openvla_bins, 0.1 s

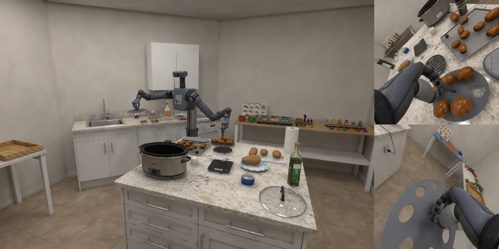R -605 -183 2643, 0 97 23, -47 20 -86, 9, tips 15 30 124, 15 62 126, 7 45 63, -10 43 56, -22 42 51. L 374 63 2255, 0 98 22, 40 -20 90, 13, tips 15 -32 124, 23 -64 125, 7 -57 125, -10 -43 56, -22 -41 51. Base. Camera 715, 0 -97 -22

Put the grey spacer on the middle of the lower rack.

128 128 128 128 128 128 0 128 128 128 128 128 128 128 128 128 128 128 128 128 128 128 128 134 130 128 128 128 0 128 128 128 128 128 128 128 128 128 128 128 128 128 128 128 128 128 128
